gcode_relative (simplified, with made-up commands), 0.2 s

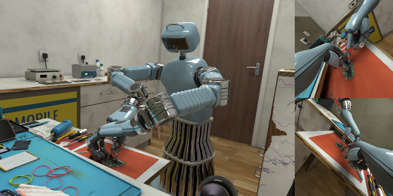R 646 197 11, 6 4 -100, 87 48 7, 0, tips 34 119 85, 32 167 128, 6 62 69, -10 58 63, -22 58 57. L 723 262 23, 2 -3 -100, -43 90 -4, 21, tips 16 -70 128, 25 -108 127, 6 -108 127, -11 -109 122, -28 -112 106. Camera 1018 796 326, -62 -76 -19, -78 62 6

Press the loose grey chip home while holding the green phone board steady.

T1 G91 G1 X0.2 Y-0.2 Z0.3
T1 M100 (index) 0.3 0.5 -1.2
T2 G91 G1 X0.1 Y0.0 Z10.4 A0.0 B0.0 C0.0 S23.7
